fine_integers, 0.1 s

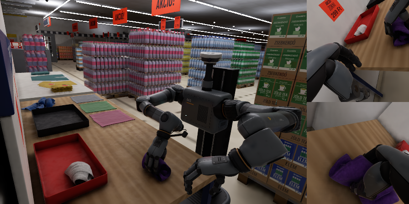R 569 150 21, -1 -1 -100, 96 29 -1, 21, tips 17 31 123, 25 67 124, 6 69 124, -14 65 122. L 620 409 138, 10 -14 -98, -60 78 -17, 50, tips 17 -13 124, 27 -80 125, 6 -80 125, -16 -80 121. Base. Camera 1026 654 537, -61 -74 -29, -78 63 4
56920,15023,2120,-18700,-25243,182,2094,1687,3058,12276,2533,6687,12425,560,6917,12408,-1417,6497,12156,62018,40881,13758,-9887,29177,-2570,5034,1691,-1332,12365,2655,-7991,12477,560,-8042,12479,-1557,-8032,12132,0,0,0

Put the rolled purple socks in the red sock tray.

56930,15033,2143,-18698,-25243,185,2185,1688,2951,12277,2534,6636,12467,560,6856,12399,-1429,6377,12100,62025,40882,13754,-9888,29177,-2570,5025,1686,-1395,12371,2676,-8010,12476,560,-8027,12478,-1564,-8012,12130,-2,1,0
